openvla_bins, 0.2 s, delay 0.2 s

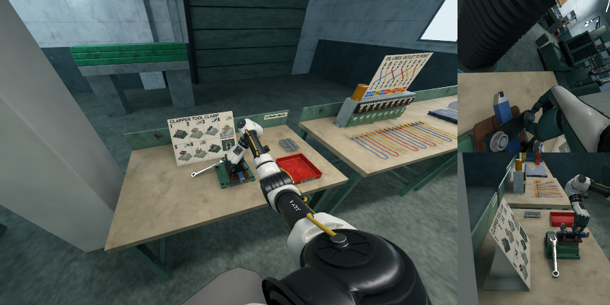R 20 80 798, -21 62 76, -63 51 -59, 6, tips 18 32 124, 16 61 126, 6 45 63, -10 43 56, -22 42 51. Base. Camera 1568, 0 -76 -65

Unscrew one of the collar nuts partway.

128 128 128 127 159 153 0 131 118 131 125 140 132 128 128 128 128 128 128 128 128 128 128 128 128
